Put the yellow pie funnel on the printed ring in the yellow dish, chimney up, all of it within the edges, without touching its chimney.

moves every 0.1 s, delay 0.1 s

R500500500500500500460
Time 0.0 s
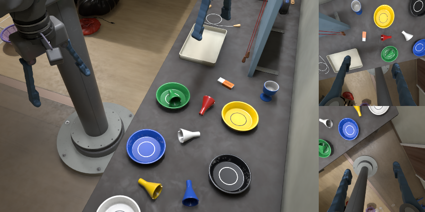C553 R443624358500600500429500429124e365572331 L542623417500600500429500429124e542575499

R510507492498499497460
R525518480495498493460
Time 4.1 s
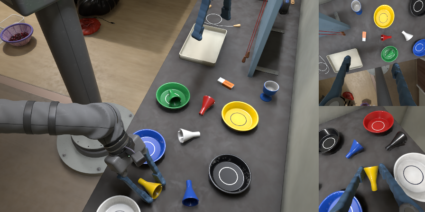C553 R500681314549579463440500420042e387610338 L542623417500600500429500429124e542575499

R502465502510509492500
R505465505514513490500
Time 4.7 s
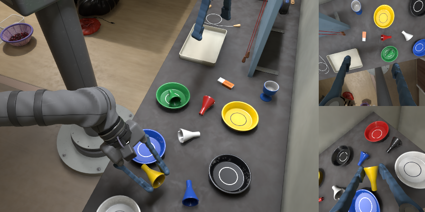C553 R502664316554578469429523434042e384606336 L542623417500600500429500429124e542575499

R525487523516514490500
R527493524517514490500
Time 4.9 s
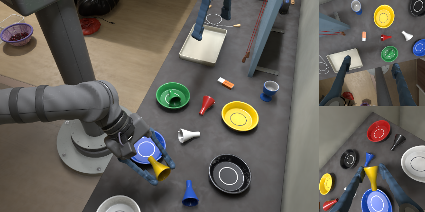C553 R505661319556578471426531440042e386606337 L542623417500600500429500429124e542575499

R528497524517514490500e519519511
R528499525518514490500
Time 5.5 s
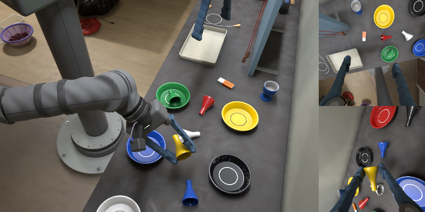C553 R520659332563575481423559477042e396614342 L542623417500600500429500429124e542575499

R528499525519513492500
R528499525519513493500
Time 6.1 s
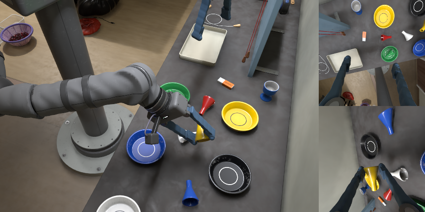C553 R535659345569571490430570517042e407622350 L542623417500600500429500429124e542575499

R528500525520513495500e522511520
R528499525520513495500e521504516
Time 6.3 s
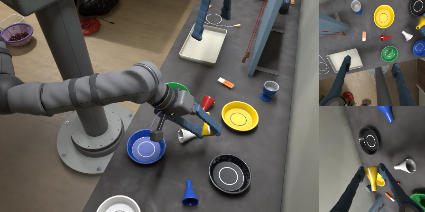C553 R540659349571570494434569531042e411625354 L542623417500600500429500429124e542575499

R528499525520512495500
R528500525521512495500
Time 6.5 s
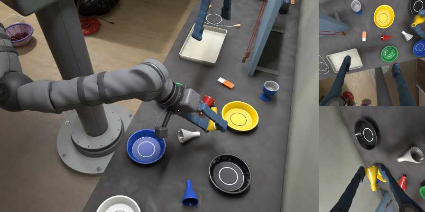C553 R544659353573569496439566544042e415626357 L542623417500600500429500429124e542575499

R527500525521512496500
R527499525521512497500e522502519
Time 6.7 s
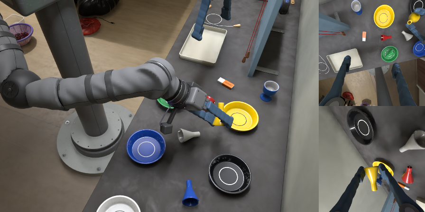C553 R549659357574567499445562555042e418626360 L542623417500600500429500429124e542575499

R527499525521512497500e522499518
R528499525521511497500
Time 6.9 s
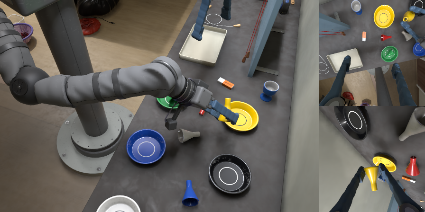C553 R554659362576565503450555567042e422627364 L542623417500600500429500429124e542575499

R528501525522511497500
R528504524522511498500
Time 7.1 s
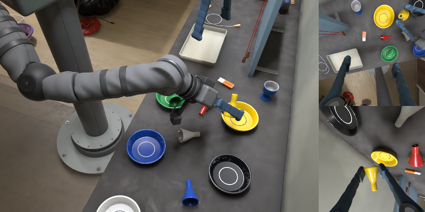C553 R559659366577564505456547576042e426627367 L542623417500600500429500429124e542575499

R526508523522511498500
R523515521522511499500
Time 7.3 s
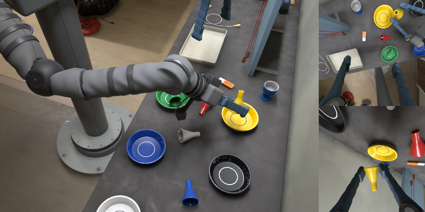C553 R564659370578562509461537585042e430627371 L542623417500600500429500429124e542575499

R519521518521510499500
R513527512522510500500
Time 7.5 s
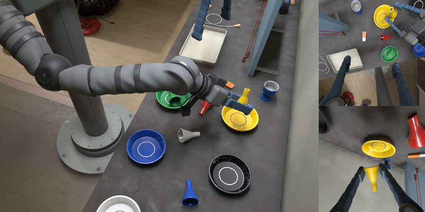C553 R567660373579560511466528590042e433628376 L542623417500600500429500429124e542575499

R507529507521509500500
R502521502515507500500
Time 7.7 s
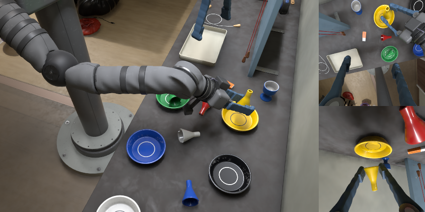C553 R571665376580558515472513595042e436628381 L542623417500600500429500429124e542575499

R500512501
hold
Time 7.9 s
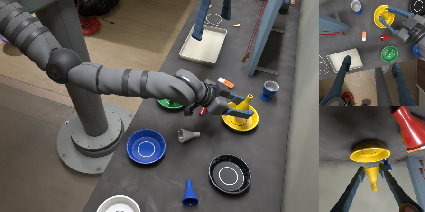C553 R571670377581556518477502597042e437629383 L542623417500600500429500429124e542575499

hold
hold
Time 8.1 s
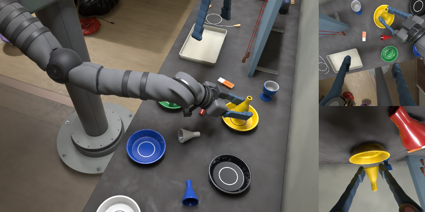C553 R571671377581556518478500598042e437630384 L542623417500600500429500429124e542575499

hold
R500506499
R500512499
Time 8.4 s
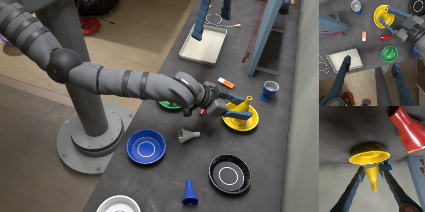C553 R571671377581556518478501598042e437630384 L542623417500600500429500429124e542575499

R500518499
R500519499
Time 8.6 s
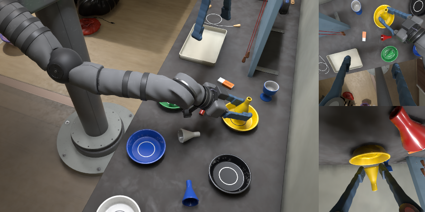C553 R571672377581556518478501598042e437630384 L542623417500600500429500429124e542575499

R500518499
R500516500
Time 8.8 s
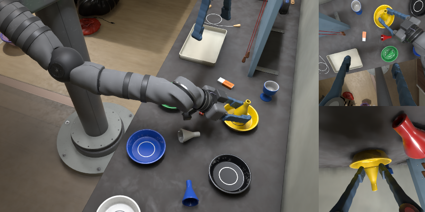C553 R571676377581556518478501598042e438630385 L542623417500600500429500429124e542575499

hold
R500505500
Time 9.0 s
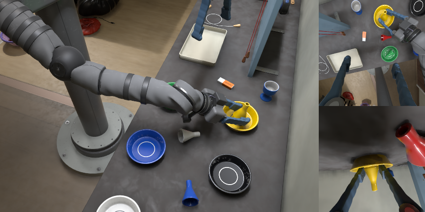C553 R571678377581556518478501598042e438629386 L542623417500600500429500429124e542575499

hold
hold
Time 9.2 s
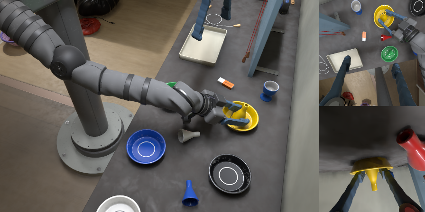C553 R571680377581556518478501598042e439629386 L542623417500600500429500429124e542575499

hold
R500500500500500500510
R500500500500500500507
hold
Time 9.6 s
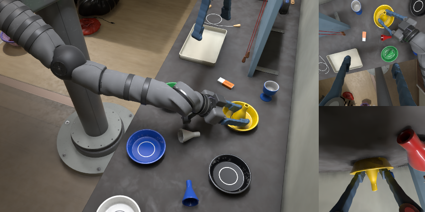C553 R571680377581556518478501598042e439629386 L542623417500600500429500429124e542575499

hold
hold
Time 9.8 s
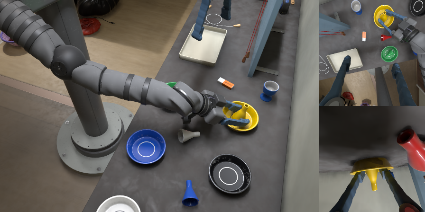C553 R571680377581556518478501598043e439629386 L542623417500600500429500429124e542575499

hold
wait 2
R496486499
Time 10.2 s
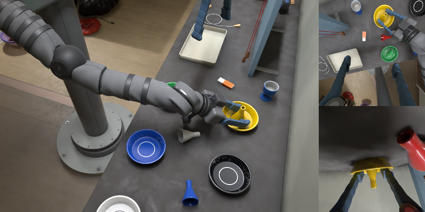C553 R571680377581556518478501598049e439629386 L542623417500600500429500429124e542575499

R491472497e484510487
R483460495e475514480
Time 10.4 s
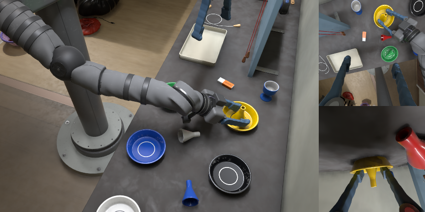C553 R571678376581556518478501598049e438630386 L542623417500600500429500429124e542575499

R476459495
R469462494
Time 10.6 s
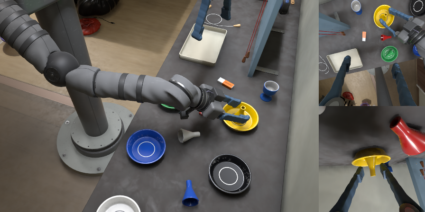C553 R568670376581556517479501598049e434632383 L542623417500600500429500429124e542575499

R464464493
R461468492
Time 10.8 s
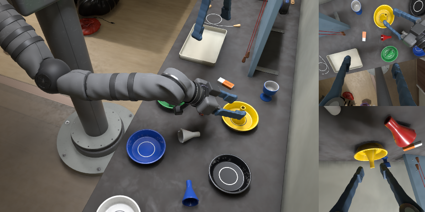C553 R562664374581556517479501598049e429634379 L542623417500600500429500429124e542575499

R462471492
R473480495
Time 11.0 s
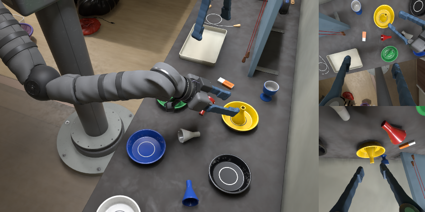C553 R556658373581556517479501598049e423636374 L542623417500600500429500429124e542575499

hold
hold
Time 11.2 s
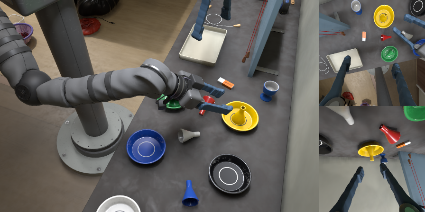C553 R551655372581556517479501598049e417637370 L542623417500600500429500429124e542575499

R500500500
hold
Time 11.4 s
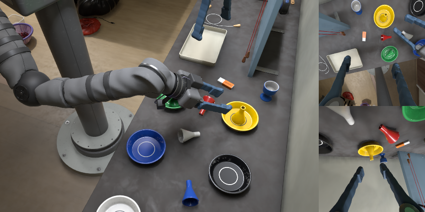C553 R551655372581556517478501598049e417637370 L542623417500600500429500429124e542575499

hold
hold
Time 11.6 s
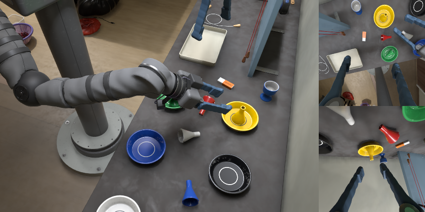C553 R551655372581556518478501598049e417637370 L542623417500600500429500429124e542575499

hold
hold
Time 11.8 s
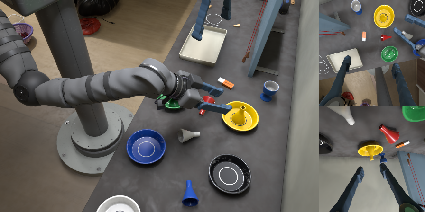C553 R551655372581556518478501598049e417637370 L542623417500600500429500429124e542575499

hold
hold
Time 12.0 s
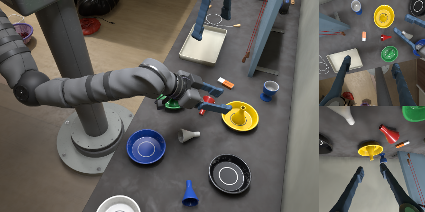C553 R551655372581556518478501598049e417637370 L542623417500600500429500429124e542575499

hold
hold
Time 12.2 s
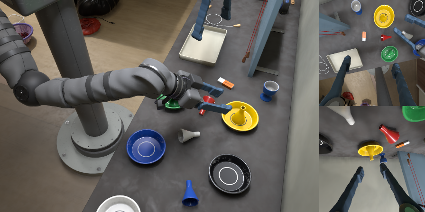C553 R551655372581556518478501598049e417637370 L542623417500600500429500429124e542575499

done
